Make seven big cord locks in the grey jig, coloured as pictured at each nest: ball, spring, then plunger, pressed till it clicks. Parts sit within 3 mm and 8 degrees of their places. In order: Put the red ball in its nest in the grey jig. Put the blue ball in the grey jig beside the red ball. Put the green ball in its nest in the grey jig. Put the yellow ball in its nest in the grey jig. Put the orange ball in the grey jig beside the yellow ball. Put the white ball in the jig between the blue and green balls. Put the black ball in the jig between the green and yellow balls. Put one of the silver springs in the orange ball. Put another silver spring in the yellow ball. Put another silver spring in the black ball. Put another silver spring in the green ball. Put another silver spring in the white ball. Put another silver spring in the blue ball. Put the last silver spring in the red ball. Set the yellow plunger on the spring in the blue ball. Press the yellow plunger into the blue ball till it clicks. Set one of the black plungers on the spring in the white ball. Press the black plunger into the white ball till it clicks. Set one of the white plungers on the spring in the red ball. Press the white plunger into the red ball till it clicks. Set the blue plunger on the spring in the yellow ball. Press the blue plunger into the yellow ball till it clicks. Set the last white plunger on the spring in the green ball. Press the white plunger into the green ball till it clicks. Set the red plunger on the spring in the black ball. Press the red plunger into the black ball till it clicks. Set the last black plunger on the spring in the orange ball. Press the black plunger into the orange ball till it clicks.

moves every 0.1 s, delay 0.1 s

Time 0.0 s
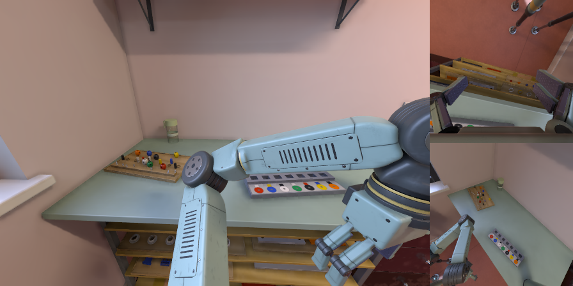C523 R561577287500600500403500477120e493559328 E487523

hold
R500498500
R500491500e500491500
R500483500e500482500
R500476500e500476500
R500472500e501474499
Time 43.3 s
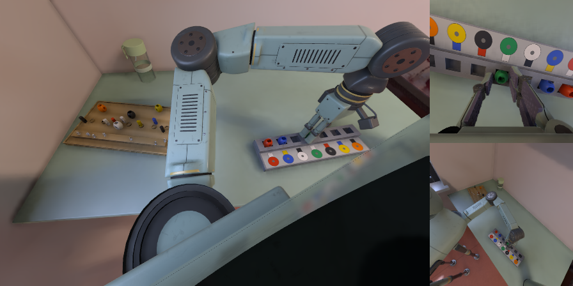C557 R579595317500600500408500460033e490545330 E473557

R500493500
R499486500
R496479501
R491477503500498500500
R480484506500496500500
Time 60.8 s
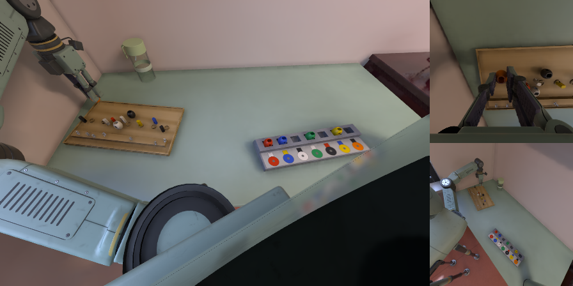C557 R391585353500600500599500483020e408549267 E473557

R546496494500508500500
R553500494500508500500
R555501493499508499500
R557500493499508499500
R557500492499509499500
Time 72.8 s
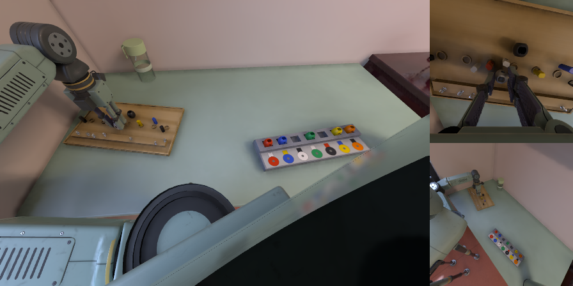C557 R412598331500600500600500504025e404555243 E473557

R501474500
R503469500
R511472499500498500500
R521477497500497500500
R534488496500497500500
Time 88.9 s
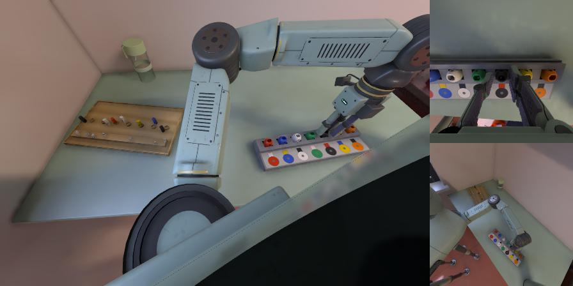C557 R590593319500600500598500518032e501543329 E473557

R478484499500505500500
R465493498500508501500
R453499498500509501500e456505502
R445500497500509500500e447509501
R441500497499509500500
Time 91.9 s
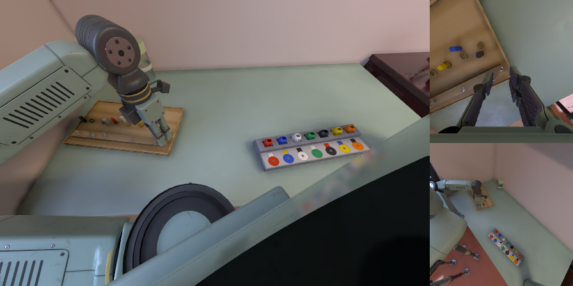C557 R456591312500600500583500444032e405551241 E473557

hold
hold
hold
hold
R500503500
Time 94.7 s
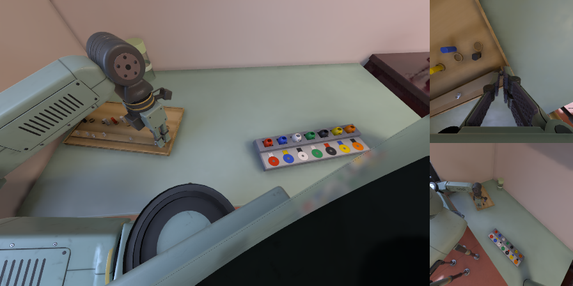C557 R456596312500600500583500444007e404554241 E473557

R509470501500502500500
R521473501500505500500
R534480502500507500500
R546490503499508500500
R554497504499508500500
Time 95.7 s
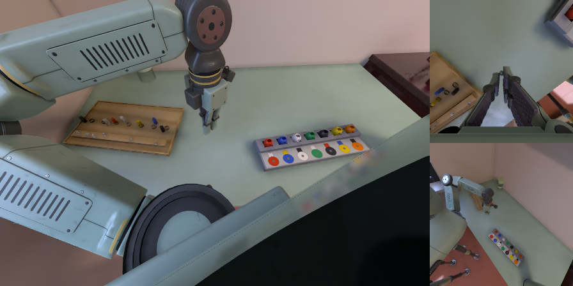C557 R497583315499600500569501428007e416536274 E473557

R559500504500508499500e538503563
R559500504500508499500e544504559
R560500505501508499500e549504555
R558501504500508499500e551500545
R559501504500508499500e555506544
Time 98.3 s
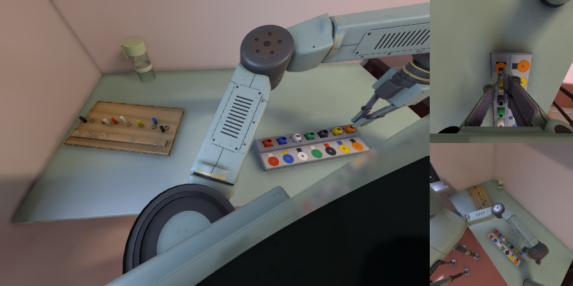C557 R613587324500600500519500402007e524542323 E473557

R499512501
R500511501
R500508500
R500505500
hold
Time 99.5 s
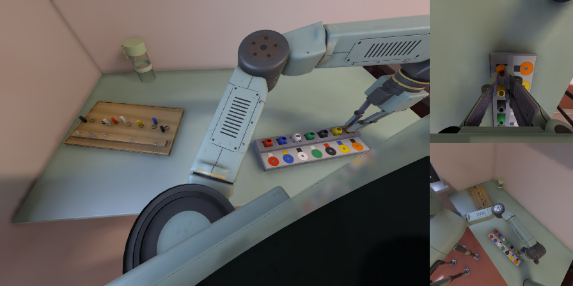C557 R613592324500600500519500402015e523544324 E473557

hold
hold
R499498500
R499493500
R494488500
R486485499
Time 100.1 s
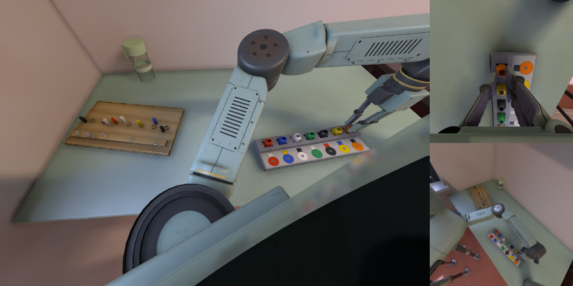C557 R613591324500600500519500402017e523544324 E473557

R474488498
R462494497
R453499497
R448500496
R445500495
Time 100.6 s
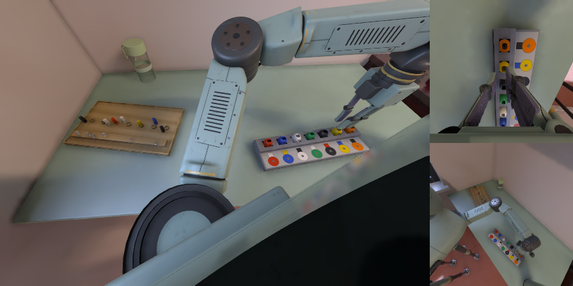C557 R597587323501600501519501402017e508540327 E473557

R444500495
R443500496
R445500496e448506498
R444500496e448507495
R444500496
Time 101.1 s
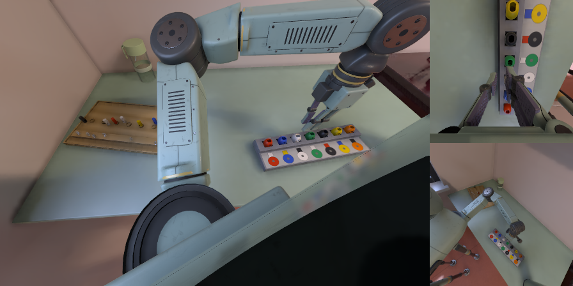C557 R569586321501600501519501402017e480540327 E473557

R445500496
R443501495
R444500495
R444500496
R444500496
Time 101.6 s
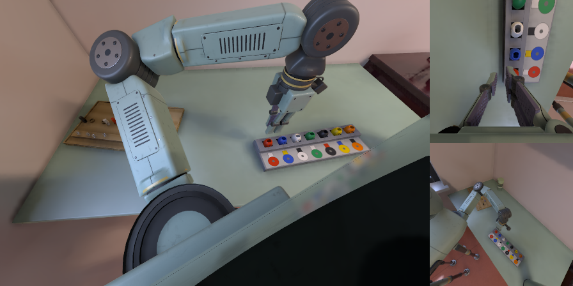C557 R540586318501600501519501402017e451544320 E473557

R443500496e450506463
R444500496e451502456
R445500496e453499449
R444500496e456503446
R445499496e462502443
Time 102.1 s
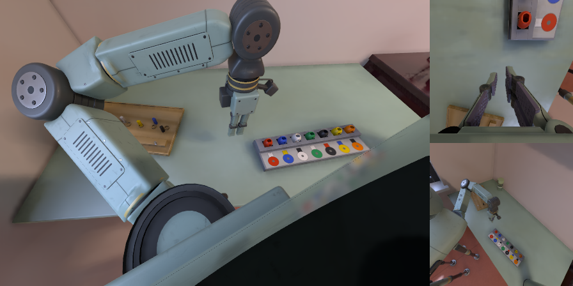C557 R511586316501600501519501402017e425548299 E473557

R444499496e466499437
R444500496e472499435
R444500496e479498435
R445500496e486497436
R444501496e490498437
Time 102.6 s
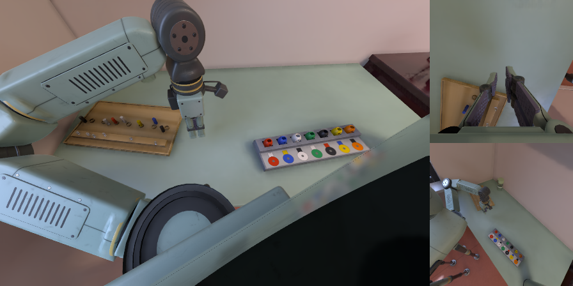C557 R483586314501600500519500402017e408549267 E473557

R445503496e496497442
R448507496e500498449
R454511497e503497457
R464512498e502502471
R475509498
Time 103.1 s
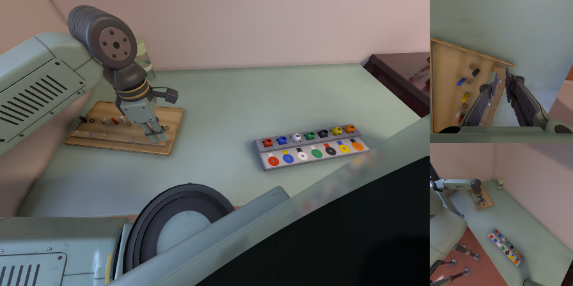C557 R455589311501600500519500402017e406549238 E473557

R487505499500500501500
R495502500
hold
hold
R501505501
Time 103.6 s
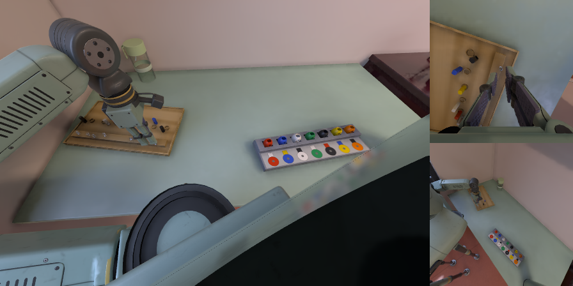C557 R448592311500600500519500402017e406551233 E473557

R501509501
R501512501
R500512500
R500510500
R500507500
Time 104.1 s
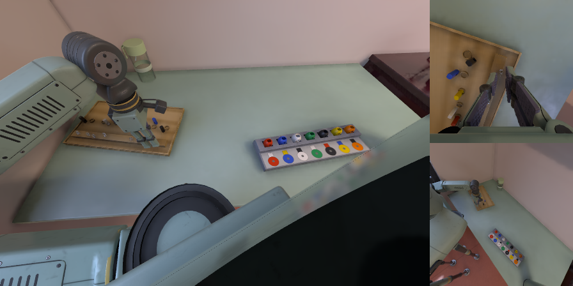C557 R448597311500600500519500402017e405553234 E473557

R500504500
hold
hold
hold
R500494500
R500488500
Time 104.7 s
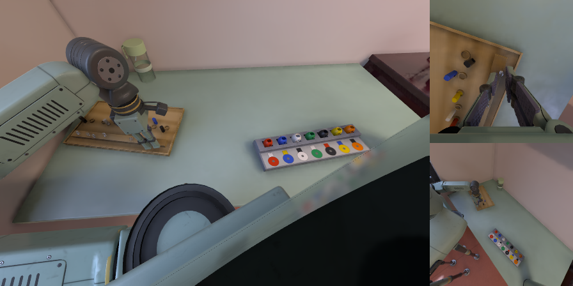C557 R448598311500600500519500402017e405554233 E473557

R499484499
R499485499
R500491500
hold
hold
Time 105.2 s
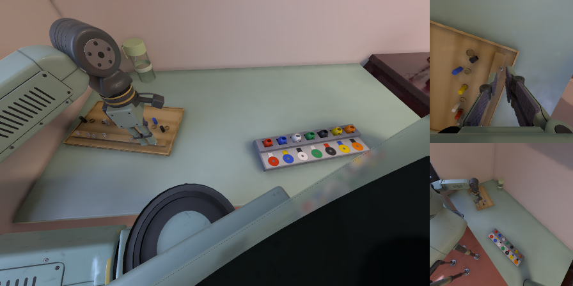C557 R448592311500600500519500402017e406551234 E473557

hold
R500504500
R500509500
R500512500
R500512500
R500511500
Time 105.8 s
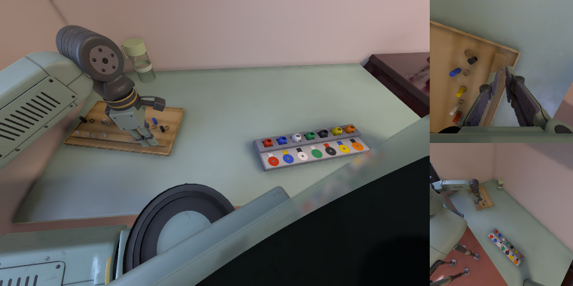C557 R448595311500600500519500402017e405552234 E473557

R500507500
R500504500
hold
hold
hold
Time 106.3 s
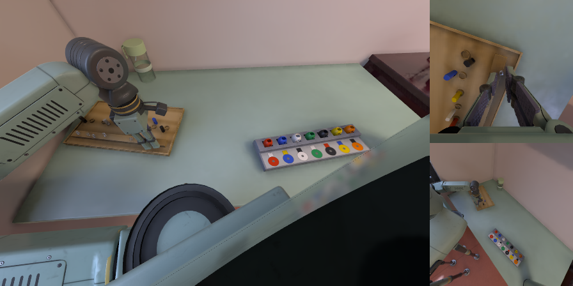C557 R448598311500600500519500402017e405554233 E473557

R500500500500500500491
hold
hold
hold
hold
R500500500500500500497
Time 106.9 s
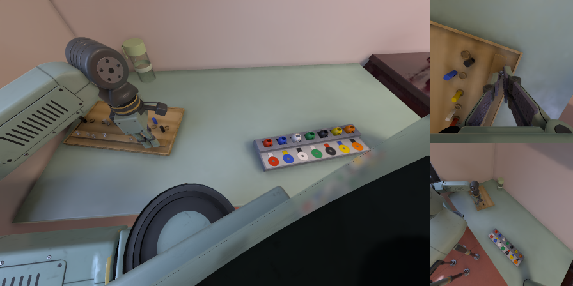C557 R448598311500600500519500402007e405554233 E473557

hold
hold
R500492500
R501484500
R504475500
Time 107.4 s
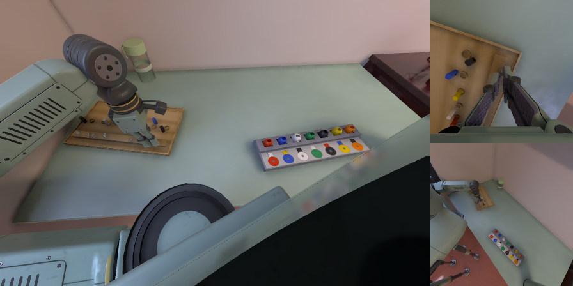C557 R448596311500600500519500402007e405553233 E473557

R509469501
R521472501
R533481502
R545491503
R552497504
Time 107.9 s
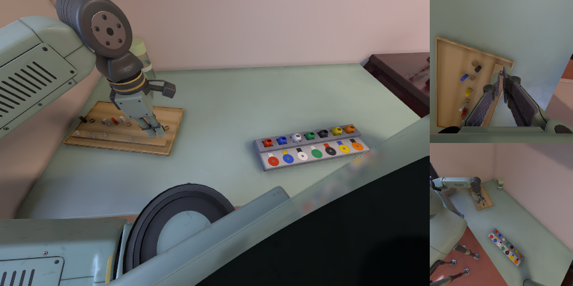C557 R459584312500600500519500402006e407544239 E473557

R556500504e510480541
R558501504e510488551
R557501504e509500561
R558501504e514506569
R557501504e520505568
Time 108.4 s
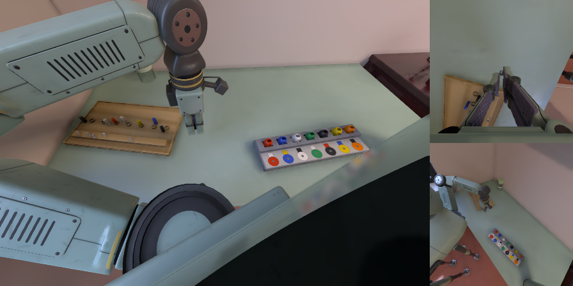C557 R488583314499600500519500402006e413536262 E473557

R556500504e528501564
R558500504e535501564
R558500504e540504562
R557501504e545504557
R557500504e550507554
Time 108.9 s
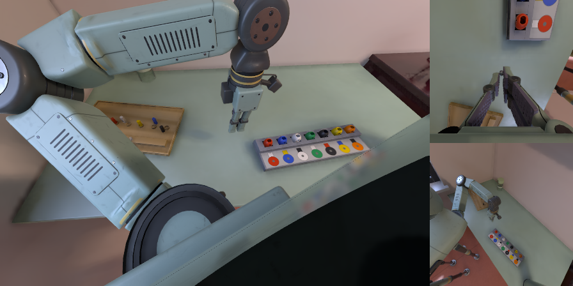C557 R518583316499600500519500402006e428537296 E473557

R557501504e552501544
R558501504e555502539
R557500504e556504534
R557500504e556502527
R556500505e555497519
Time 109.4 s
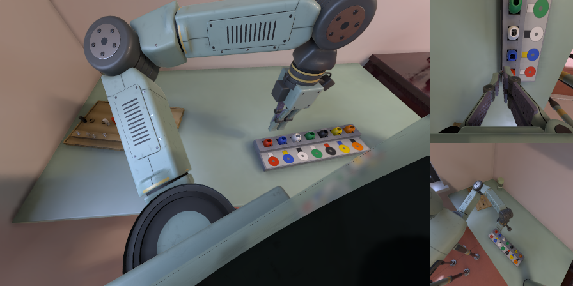C557 R547584317499600500519500402006e456538319 E473557

R558500505e558506519
R558501505e558509516
R558502505e557505509
R557501505e555500503
R556502504
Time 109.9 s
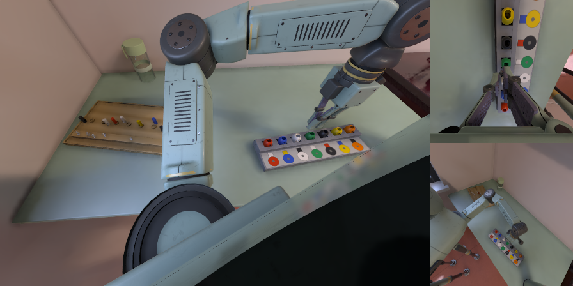C557 R578584320499600499519500402006e487540328 E473557

R550505504
R544508505
R532507504
R519504503
R508502502
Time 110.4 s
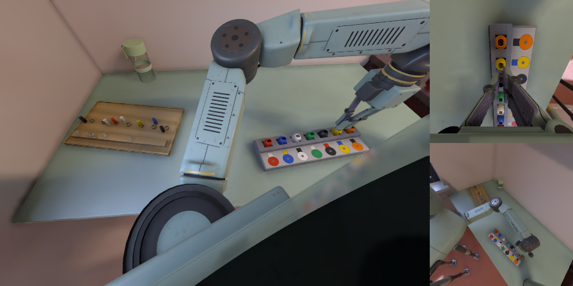C557 R600587321499600500519500402006e510541327 E473557

hold
hold
hold
R500505501
R500510502
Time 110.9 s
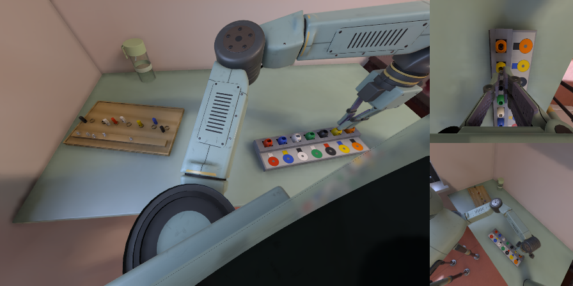C557 R601587321500600500519500402006e512542326 E473557

R499512502
R499510501
R500508500
R500505500
R500503500
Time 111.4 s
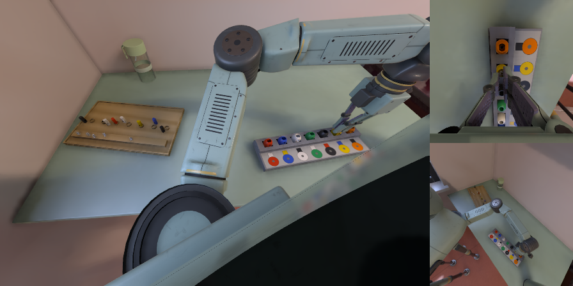C557 R601592322500600500519500402006e512544327 E473557

hold
hold
R500500500
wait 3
R500500500500500500510
hold
hold
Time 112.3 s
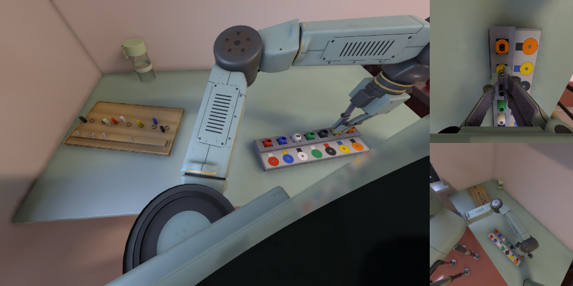C557 R601592322500600500519500402009e511544327 E473557

hold
R500499500
R499493500
R495488500
R487486500
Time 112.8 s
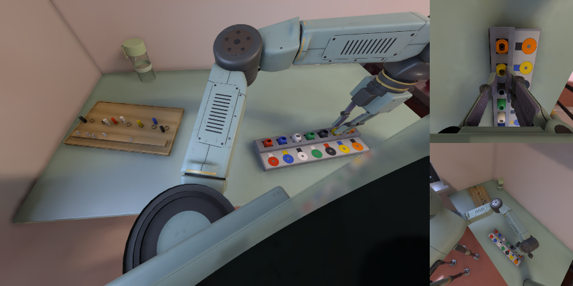C557 R600590322500600500519500402017e511543327 E473557

R475488499
R462493499
R451498498
R445500498
R442500498
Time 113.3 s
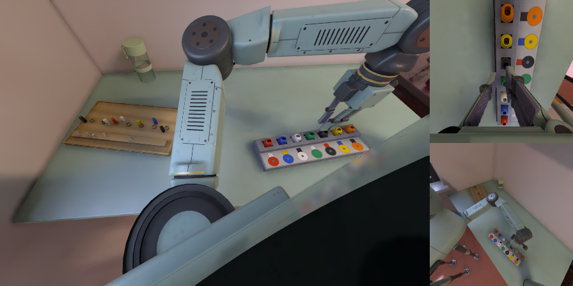C557 R583587321500600501519501402017e497540328 E473557

R440500498
R441500498
R441500498e444510491
R441500498
R441500498
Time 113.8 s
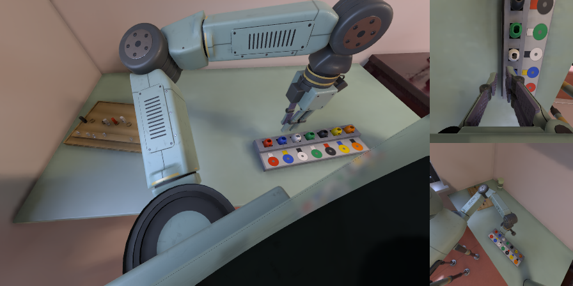C557 R553587320501600501519501402017e467543326 E473557

R440500498
R442500498e447510472
R441500499e446502462
R442500498e447499455
R441500498e450500450
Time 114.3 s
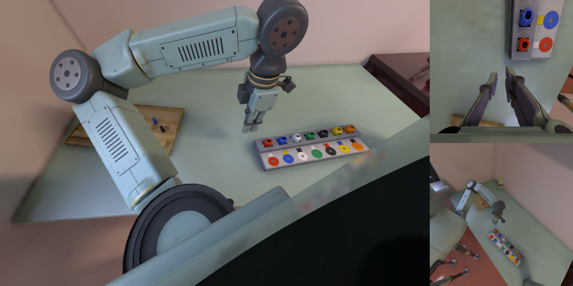C557 R522586319501600501519500402017e437548312 E473557

R441500498e454502446
R442500498e460501443
R442500498e465497437
R441500498e471497435
R441499499e478497436
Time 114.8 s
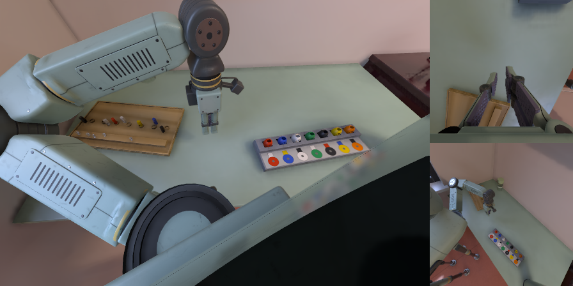C557 R492587317501600500519500402017e414548283 E473557

R443499499e485496439
R442500498e489501444
R441500498e494498445
R441500498e497501452
R441500499e501497455
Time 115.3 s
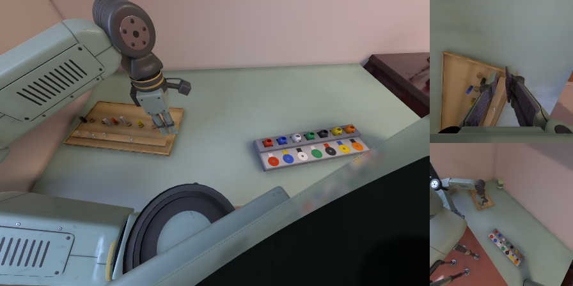C557 R461586316501600500519500402017e406548251 E473557

R442503498e501502462
R443506498e502502468
R449511499e504498474
R458512500e503500482
R472510500e500504490
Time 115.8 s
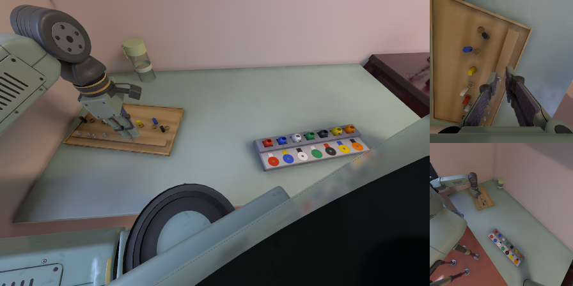C557 R433590315501600500519500402017e407548232 E473557

R483507500
hold
hold
hold
hold
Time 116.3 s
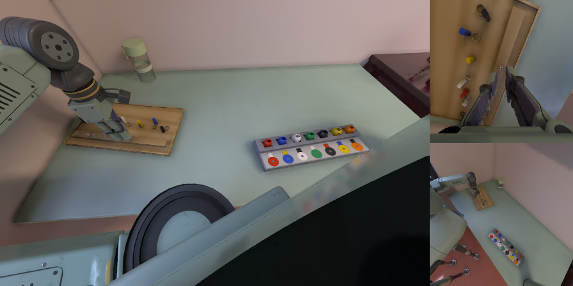C557 R427592315500600500519500402017e407550229 E473557

R500504500
R500509500
R500512500
R500512501
R500510500
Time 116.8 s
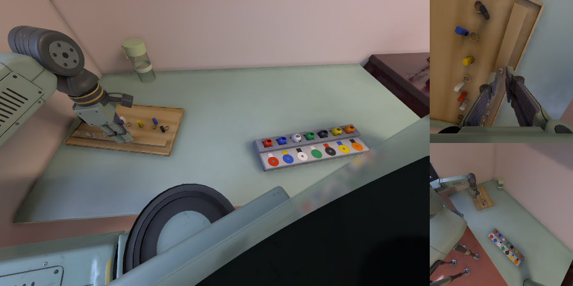C557 R427596315500600500519500402017e406551229 E473557

R501508500
R500504500
hold
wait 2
R500500500500500500491
hold
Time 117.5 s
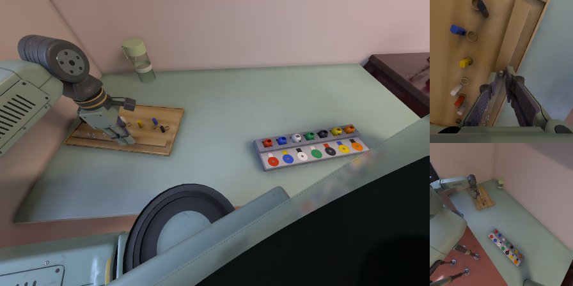C557 R427598315500600500519500402017e406553229 E473557

hold
hold
hold
hold
R500500500500500500497
hold
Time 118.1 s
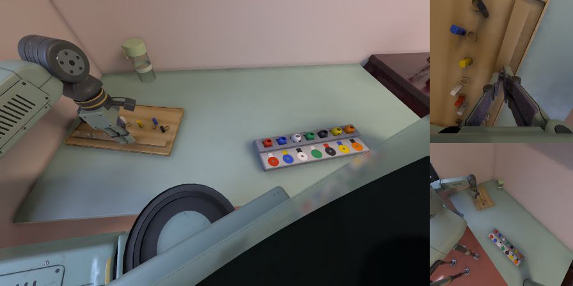C557 R427598315500600500519500402007e406553229 E473557

hold
hold
hold
R500493500
R501484500
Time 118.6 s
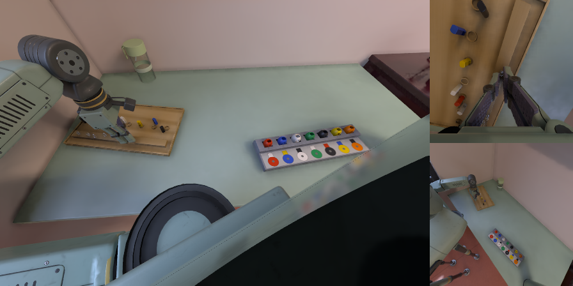C557 R427597315500600500519500402007e406553229 E473557

R504474500
R509469500
R520472501
R532480501
R544491501
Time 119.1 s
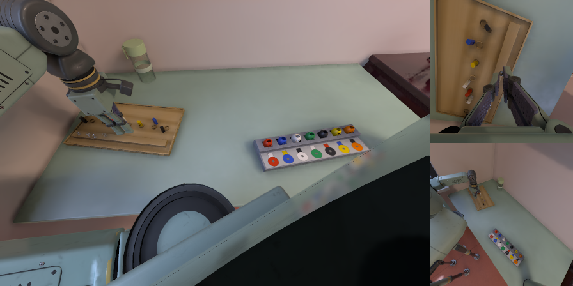C557 R433585316500600500519500402007e408547231 E473557

R552497501
R555500501
R556500501
R557501501e503492535
R556501501e500503545
